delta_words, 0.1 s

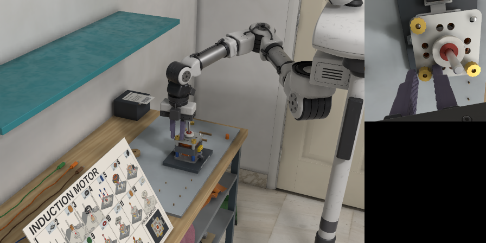R 1 796 1447, 0 100 -1, 96 0 -29, 21. Base. Camera 1733, 1 46 89, 100 -2 0

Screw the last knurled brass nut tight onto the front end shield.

R up 6 tipaway 0 open 10 B500500500
